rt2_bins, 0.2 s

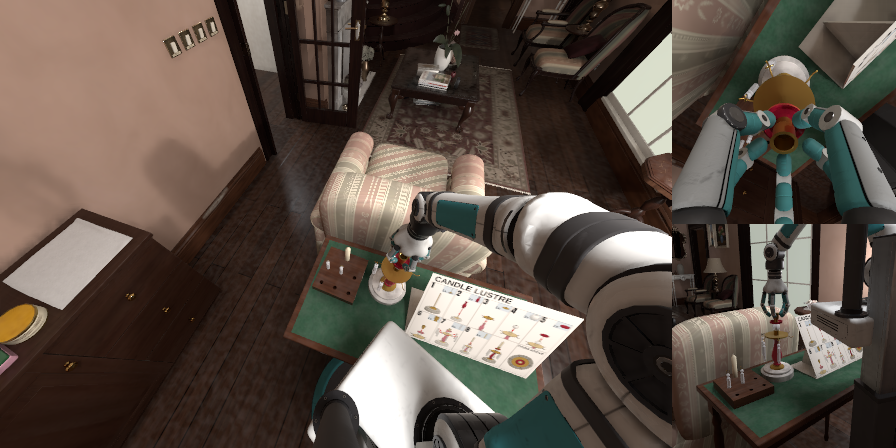R 367 294 1057, 0 0 -100, -99 -16 0, 43, tips 0 -29 147, 27 -9 147, 17 24 146, -17 24 147, -26 -8 146. Base. Camera -7 238 1705, 40 38 -83, 69 -73 0

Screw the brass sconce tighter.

0 127 128 125 128 128 128 202 128 131 128 125 129 128 127 126 128 130 126 128 130 128 128 128 128 128
